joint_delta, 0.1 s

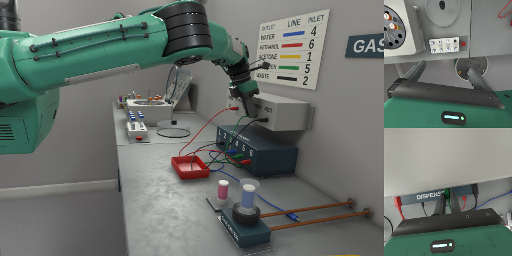R joints 107 16 -105 69 -90 72 -126, 783 -66 201, 39 0 -92, 0 -100 0, 14. L joints 127 80 -92 123 112 -109 33, 403 397 309, 10 -2 -99, -25 -97 0, 110. Torso joints 586. Base. Camera 315 -828 360, 31 92 -25, 95 -30 6

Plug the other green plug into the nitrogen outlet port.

R500499501498505505497518 B500500500
